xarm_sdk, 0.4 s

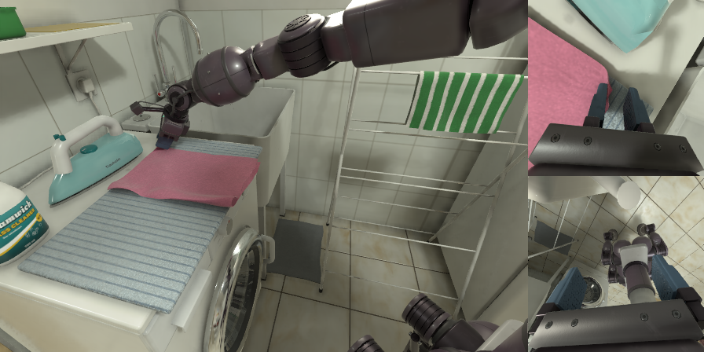R 453 73 1070, 0 0 -100, 0 -100 0, 94. L -378 882 898, -44 36 -82, 32 92 23, 26. Camera -451 108 1260, 39 72 -58, 87 -49 -2
right.set_servo_cartesian([453.4, 73.2, 1069.5, 180.0, 0.0, 0.0])
right.set_gripper_position(850)
left.set_servo_cartesian([-377.7, 881.7, 897.7, 164.1, -31.4, 169.1])
left.set_gripper_position(237)

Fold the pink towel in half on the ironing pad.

right.set_servo_cartesian([453.3, 73.0, 1069.6, 180.0, 0.0, -0.1])
left.set_servo_cartesian([-369.8, 881.5, 943.0, 164.7, -31.2, 169.0])
